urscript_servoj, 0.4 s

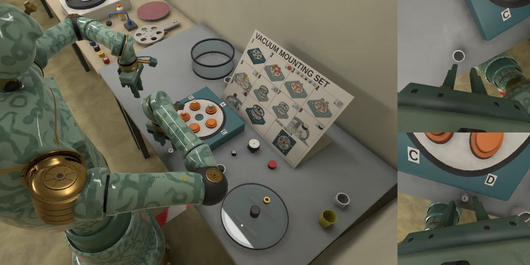R joints 78 27 -87 120 -148 115 23, 370 -70 52, 1 0 -100, 52 -86 1, 40. L joints 79 46 -74 128 122 -123 78, 383 172 115, 1 0 -100, -69 -72 -1, 30. Torso joints 296. Base. Camera 209 -588 842, 28 51 -81, 83 -55 -6
servoj([1.3605, 0.4769, -1.5149, 2.0933, -2.5827, 1.9996, 0.3930]) # right
rq_move(163) # right
servoj([1.3821, 0.8057, -1.2991, 2.2395, 2.1307, -2.1458, 1.3638]) # left
rq_move(185) # left
set_torso([0.296])
set_base([0.000, 0.000, 0.0000])

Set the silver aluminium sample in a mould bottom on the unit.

servoj([1.3455, 0.4909, -1.5817, 2.0761, -2.5830, 1.9061, 0.4324]) # right
servoj([1.3850, 0.8064, -1.2989, 2.2407, 2.1339, -2.1464, 1.3650]) # left
set_torso([0.295])
set_base([0.000, 0.000, -0.0005])
